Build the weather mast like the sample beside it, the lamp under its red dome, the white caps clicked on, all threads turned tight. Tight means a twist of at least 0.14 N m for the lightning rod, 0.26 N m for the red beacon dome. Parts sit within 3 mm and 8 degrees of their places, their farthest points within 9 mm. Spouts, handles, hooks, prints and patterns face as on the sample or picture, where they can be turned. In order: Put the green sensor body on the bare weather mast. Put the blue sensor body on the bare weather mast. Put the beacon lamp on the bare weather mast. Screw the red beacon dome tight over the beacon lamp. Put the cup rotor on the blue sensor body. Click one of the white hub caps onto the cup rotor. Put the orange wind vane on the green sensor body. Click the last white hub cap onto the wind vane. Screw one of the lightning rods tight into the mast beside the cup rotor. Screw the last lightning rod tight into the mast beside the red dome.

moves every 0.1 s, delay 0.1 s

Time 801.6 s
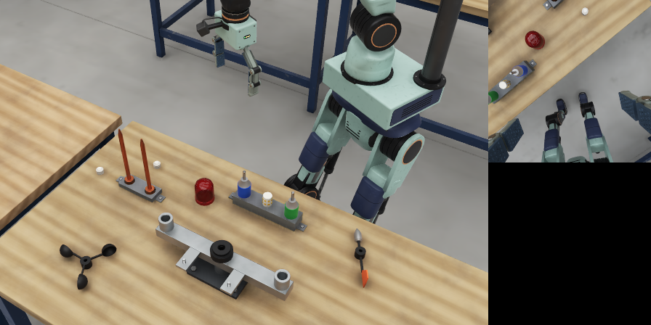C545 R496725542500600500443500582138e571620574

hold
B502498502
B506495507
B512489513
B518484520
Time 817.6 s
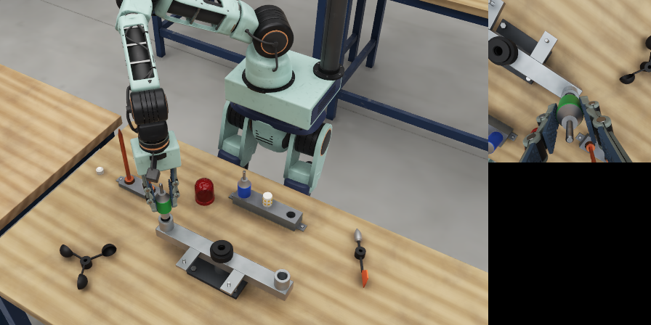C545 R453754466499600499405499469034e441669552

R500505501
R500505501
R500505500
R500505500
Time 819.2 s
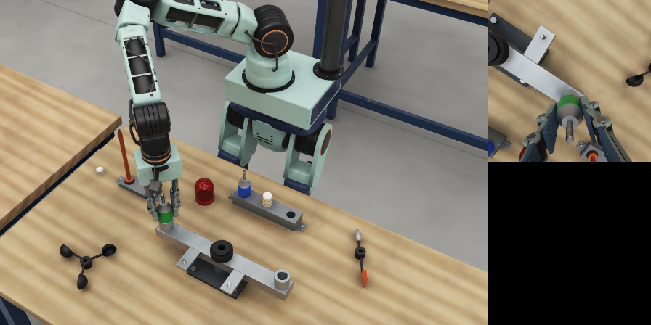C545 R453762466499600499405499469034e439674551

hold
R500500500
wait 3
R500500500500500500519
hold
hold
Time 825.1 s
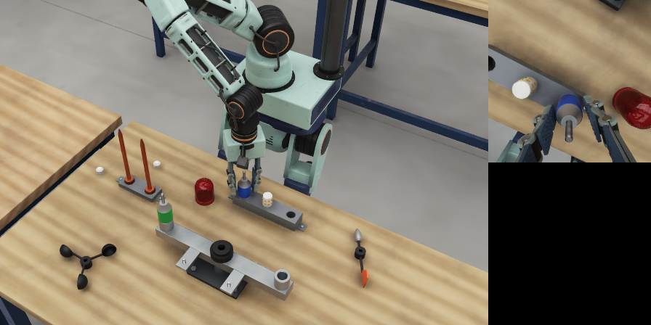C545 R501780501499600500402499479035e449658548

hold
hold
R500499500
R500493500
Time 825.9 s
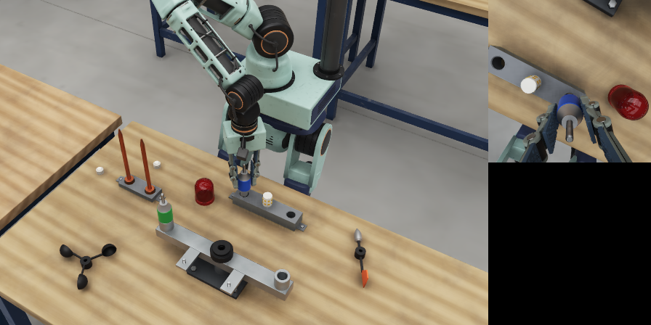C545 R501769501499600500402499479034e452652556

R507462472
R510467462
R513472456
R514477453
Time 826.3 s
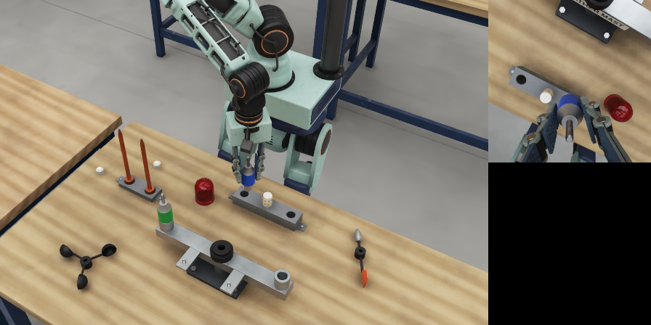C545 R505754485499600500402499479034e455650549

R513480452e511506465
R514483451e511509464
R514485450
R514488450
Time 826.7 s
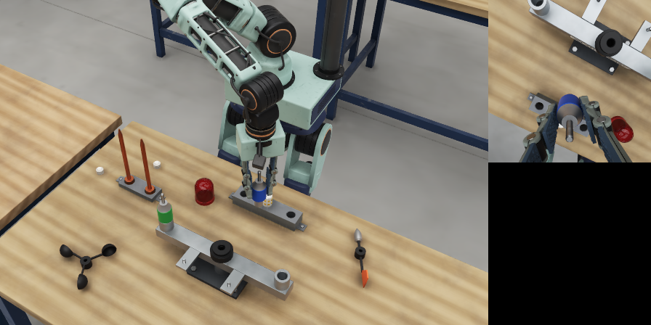C545 R511746464500600501402500479034e461654532

R513490451
R510494462
R507497474
R506498479e505511485
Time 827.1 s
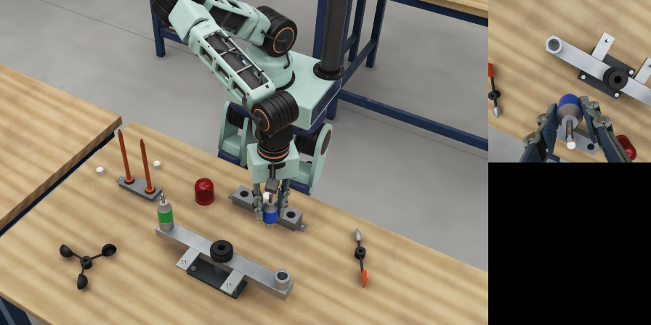C545 R516743447499600500402500479034e468658519

R506498481499499500500e496527481
R504499484e485549478
R501500491499500500500e486542485
R499500497499501500500
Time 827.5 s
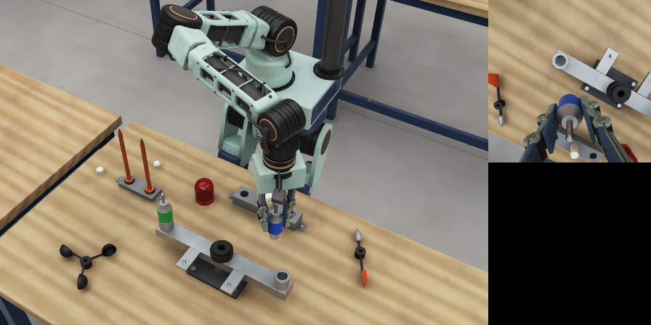C545 R517743440500600499402500478034e464673511

hold
hold
R499500500
R498499500 B500500501
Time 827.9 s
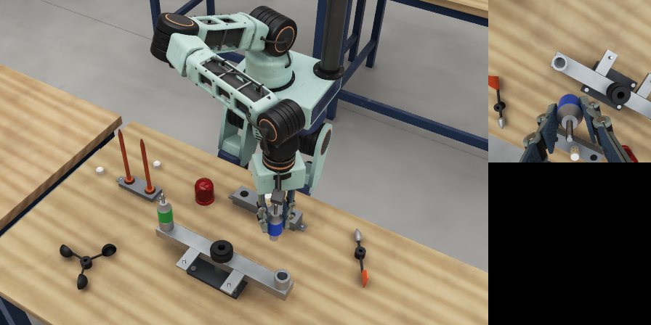C545 R517743440499600499402499479034e464674511

R496499500500501500500 B500500504
R493500500500502500500 B500500507
R490500501500502500500 B500500510
R488500501500502500500 B500500512
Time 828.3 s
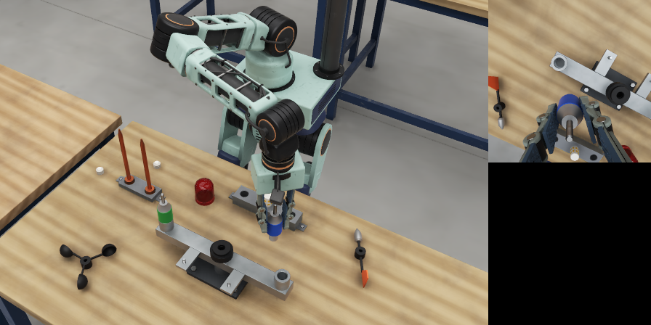C545 R517742440500600499402499479034e464674511

R486500501500503500500 B500500514
R484500501500504500500 B500500517
R482499501500504500500 B500500518
R480499501500504500500 B500500520
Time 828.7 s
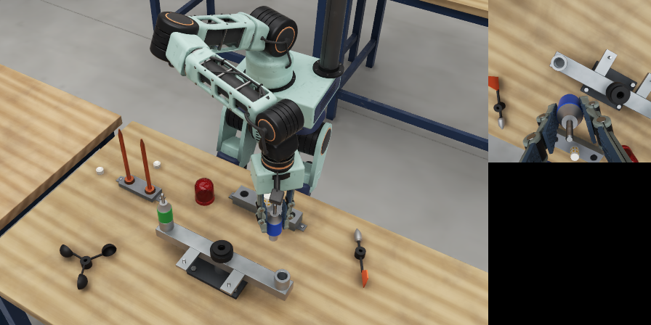C545 R517742441500600499402499479034e464673512

R479500501500504500500 B500500521
R479500501500504500500 B500500522
R478500502500505501500e489504508 B500500522
R478500502500505501500e489503509 B500500523
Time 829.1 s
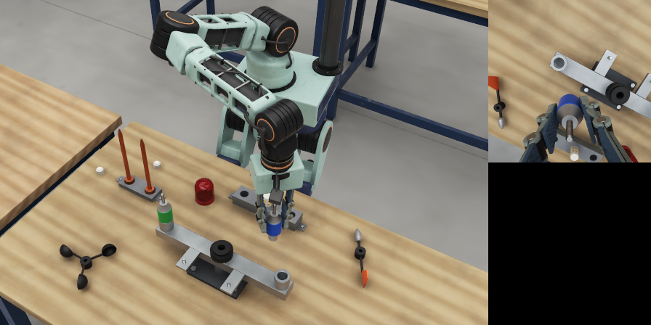C545 R517742441500600499402499479034e464674512

R478500501500504500500 B500500523
R479499501500504500500 B500500522
R479500501500505500500 B500500521
R480500501500504500500 B500500520
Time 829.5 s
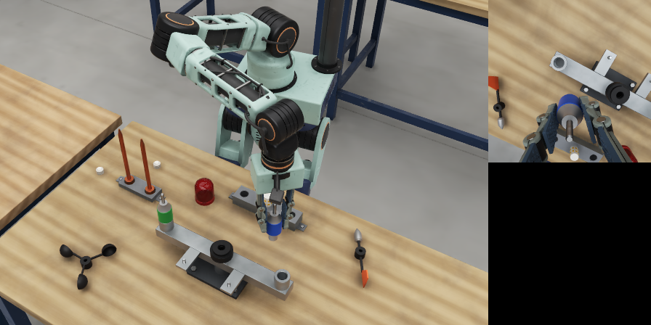C545 R517742441500600499402499479034e464674512

R483500501500503500500 B500500518
R484499501500503500500 B500500517
R486499501500503500500 B500500515
R489500500500503500500 B500500512
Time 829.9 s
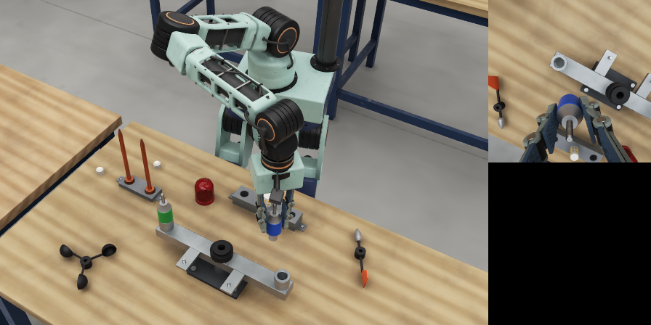C545 R517742441500600499402500479034e464673512

R491500500 B500500509
R494500500500501500500 B500500506
R496500501 B500500504
hold
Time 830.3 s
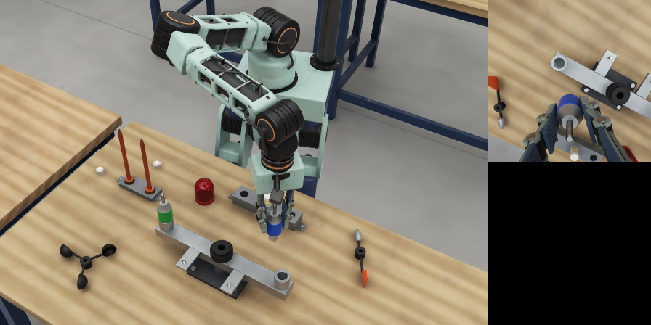C545 R517742441500600499402500479034e465673512

hold
R502500494
R504502486
R508506475
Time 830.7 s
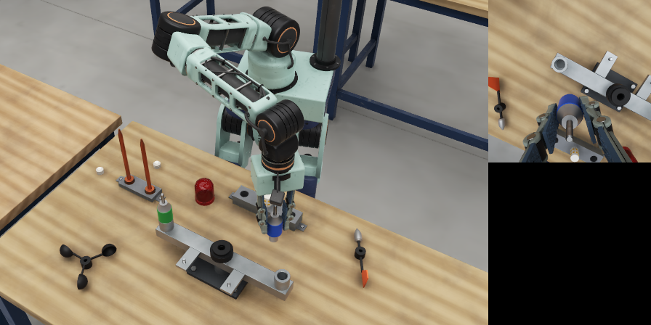C545 R517743438500600499402500479034e466674510

R511510466500500501500
R510515468
R507519477
R503517488
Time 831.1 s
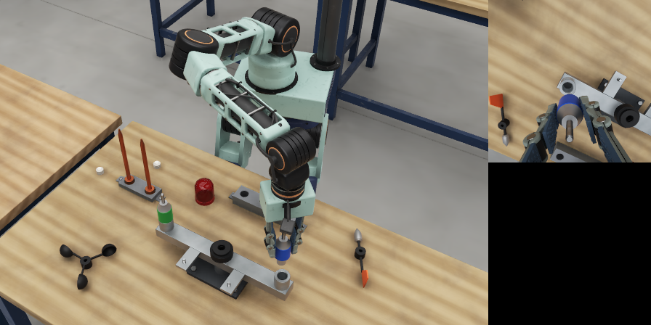C545 R521749425499600500402499479034e476680500

R501513496
R500508500
hold
hold
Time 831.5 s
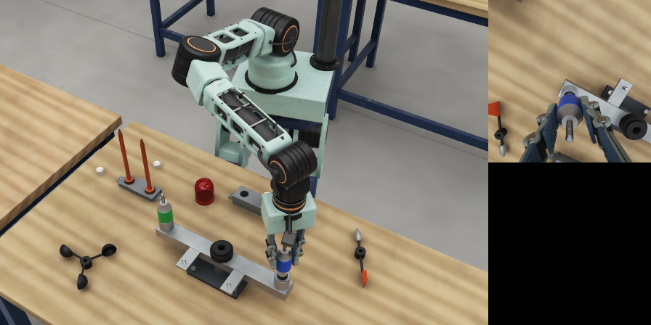C545 R521753424499600499402499479034e476681500

hold
R501500500
R501503500
R501505500
R500505500
R500505500
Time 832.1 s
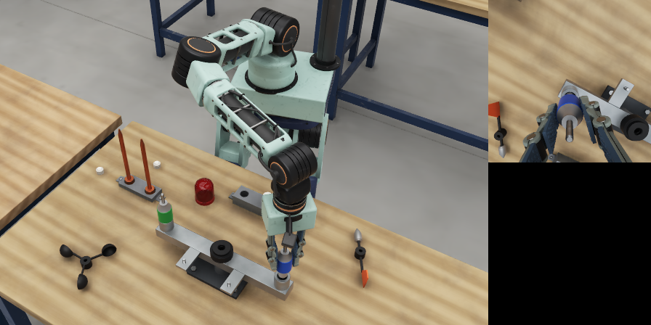C545 R522754424499600499402499479034e476682499

R500505500
R500505500
R500506500
R500506500
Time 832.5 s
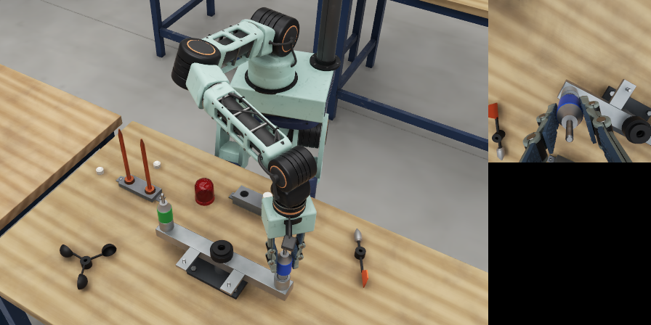C545 R522756424499600499402499479034e476683499

R500505500
R500505500e501498500
R500505501e502495500
R501505501e502496500
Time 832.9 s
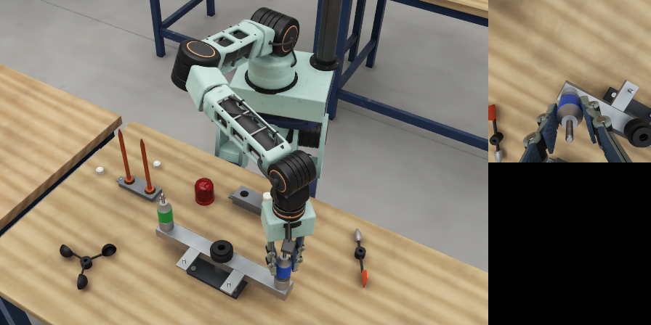C545 R522759424499600499402499479034e476683499

R500505500
R500505500
R500505500
R500504500
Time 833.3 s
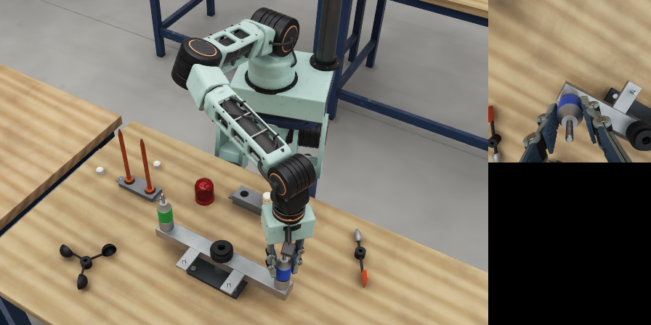C545 R522761424499600499402499479034e476683499

hold
hold
R500501500500500500519
hold
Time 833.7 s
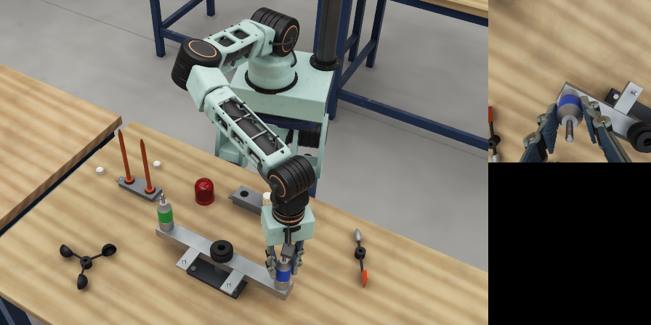C545 R522762424499600499402499479035e476683499

hold
hold
hold
hold
R500497500
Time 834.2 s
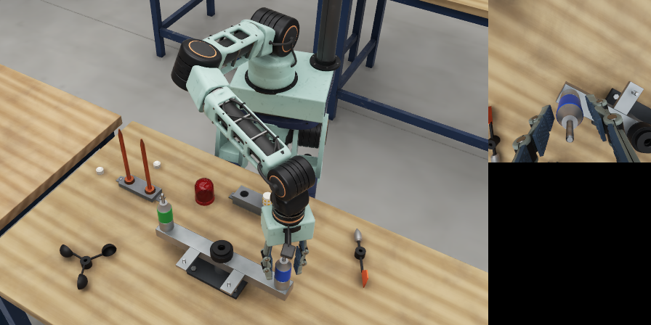C545 R522762424499600499402499479054e476683499

R500491500
R500479500
R500466500
R500457500
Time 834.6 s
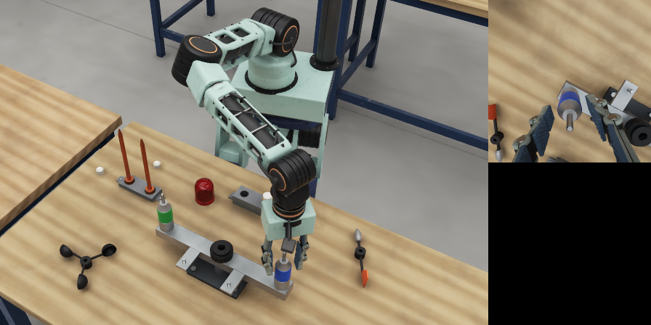C545 R522753424499600498402499478054e477679500

R500454501
R499460511
R497472527
R496482541
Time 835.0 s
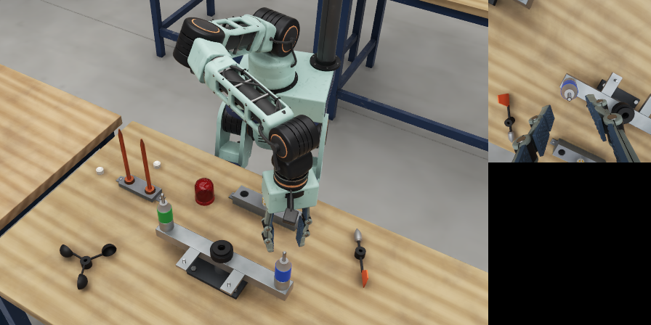C545 R521737430499600498402499478054e476670506

R496490549e473483532
R496495553e473486533
R495499554
R495501554
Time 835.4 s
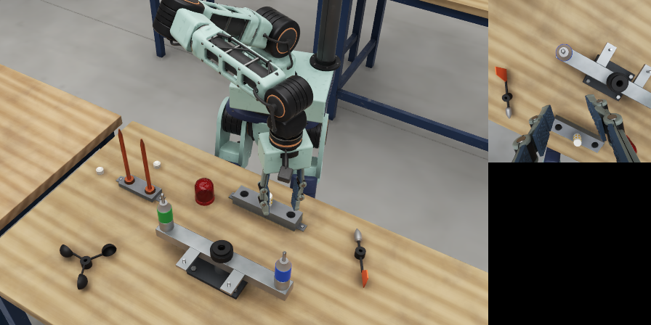C545 R520734452499600498402498479054e464662521

R496504553e480490535
R496505553e480493535
R496506553e482495536
R496507551e484496535
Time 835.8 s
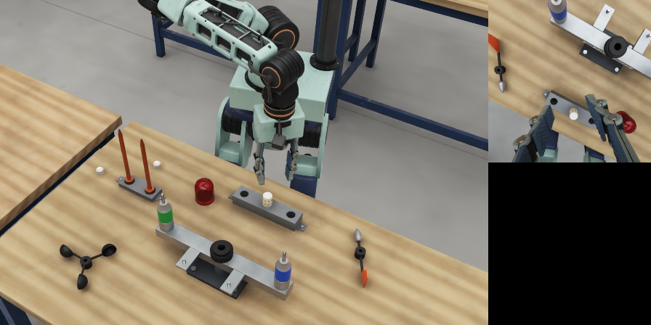C545 R518736475499600498402499479054e456658537

R496508547501500500500e486499532
R497507537e489500525
R499505525e493501516
R499503513
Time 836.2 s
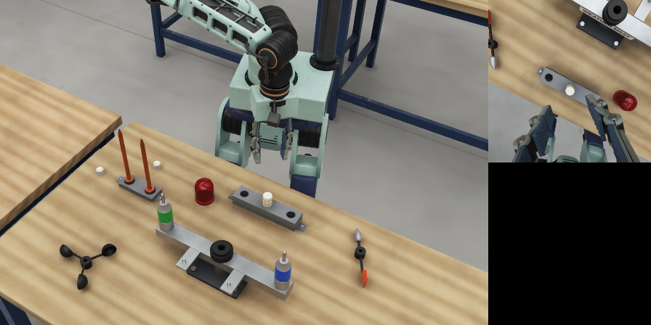C545 R517739491499600498402498478054e451657549

R500501504
R500500501
hold
hold
hold
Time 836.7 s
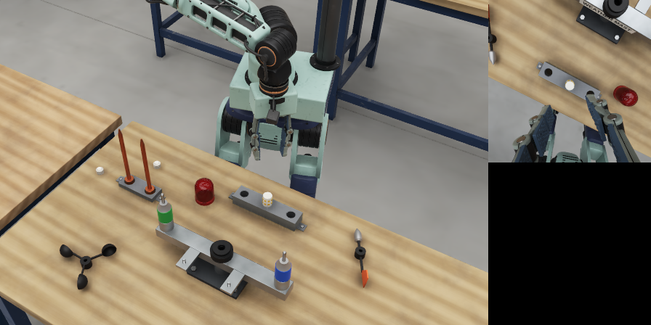C545 R517739493499600499402499479054e451657550

R499499500
R497497501e501495506
R494495502499501501500e503491512
R493492503498501502500e505488515
R491490505498501502500e507485519
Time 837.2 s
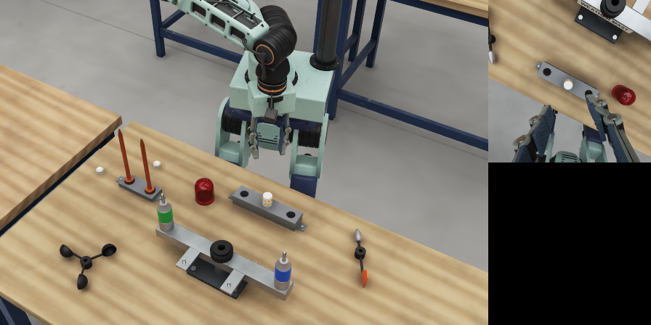C545 R515737493498600498402498479054e452654554

R490490506499502502500e511481522
R489489507499502503500e515478525
R489488509499501504500e519476526
R490488510499501505500e524473527
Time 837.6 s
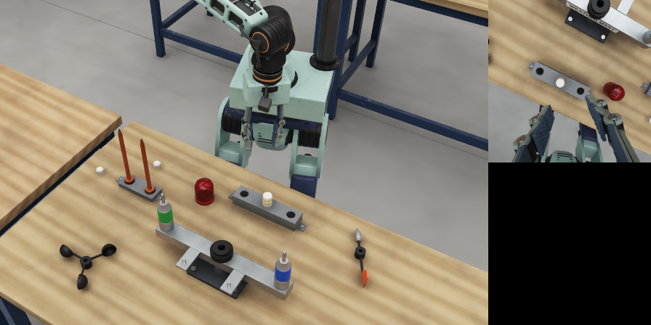C545 R511733496494600496402493482054e458645565

R490489511500501505500e529472527
R491491512501501506500e534473526
R491494514502501506500e539473523
R492498514503502506500e544473519
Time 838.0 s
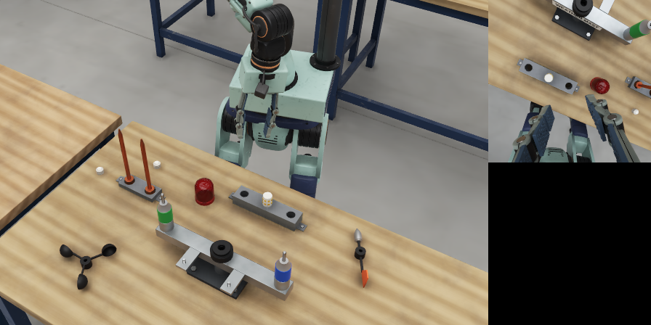C545 R506728501486599496403485483054e473633576

R493501515504502506500e549475513
R494505516506502506500e551477507
R494509516508503506500e553480499
R494514517509503506500e554483491
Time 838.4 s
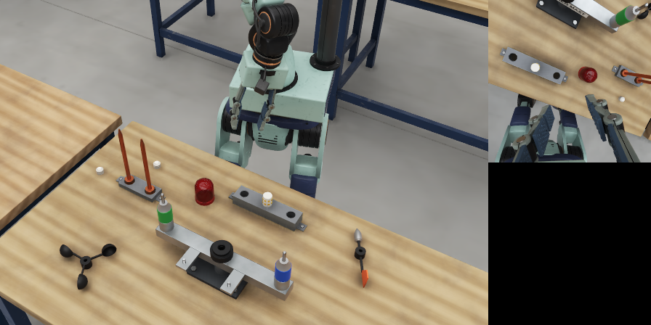C545 R503729508477597504404478485054e495623580

R495518518510503504500e552487484
R494522519511504503500e549491477
R494525520512504502500e544496470
R496526518511504500500
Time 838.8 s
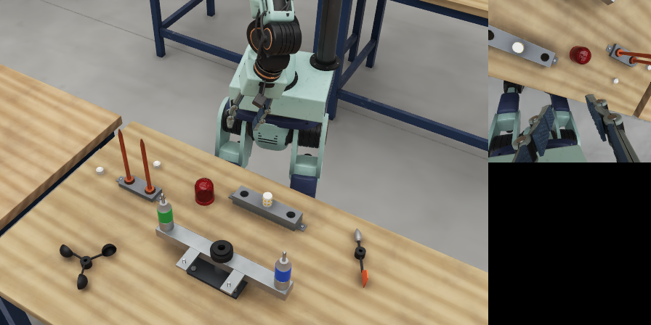C545 R501738516472594521404474486054e517619569

R500526511507503497500
R506524499502501495500e516503473
R511522487498498493500e506503478
R514520477494497492500e500503483
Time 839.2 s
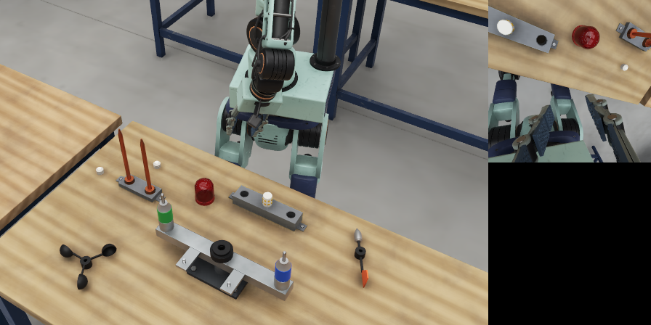C545 R502749519477593530403480487054e525620556

R515517473492496492500e498503488
R515514474491496492500e497502491
R514513475491497493500e496501492
R513511477492497494500e494502492
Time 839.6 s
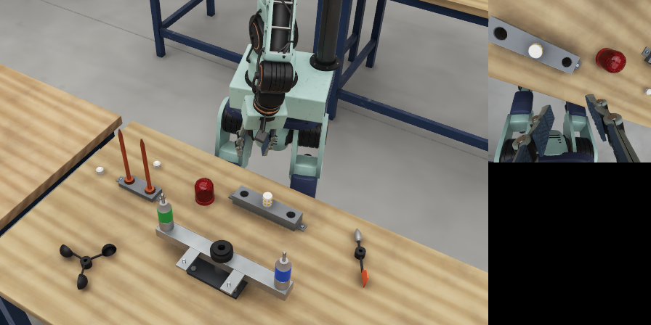C545 R508757508487597518402490483054e524621551

R512510478492497494500e494502493
R510508480493498494500e494502493
R509506483494498495500e494502494
R508505484494499496500e494501495
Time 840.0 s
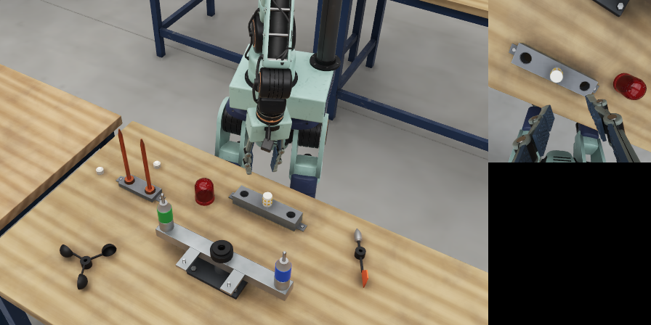C545 R513761498494600508402496480054e522622547

R507504487495499496500e495501496
R505503490496499497500e496501497
R504502492497500498500e497501498
R503501495
